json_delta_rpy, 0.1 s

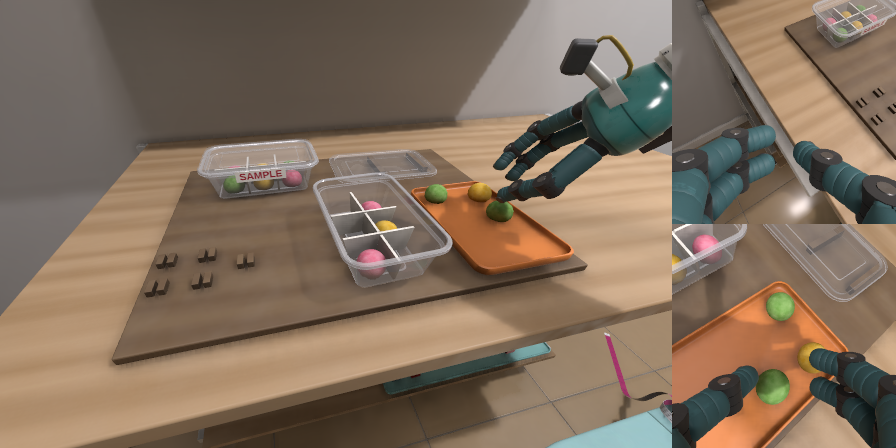R 445 -313 72, 49 34 -80, 75 -63 20, 37, tips 0 -27 146, 12 26 147, -12 26 147. L 433 301 171, 54 -37 -75, -57 -82 -1, 12, tips 0 15 146, 12 -14 147, -12 -14 147. Base. Head -14 36. Camera 192 -22 232, 78 -20 -59, -25 -97 0

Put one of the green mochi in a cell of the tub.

{"right": {"position": {"x": 0.0, "y": -0.1, "z": -0.6}}}
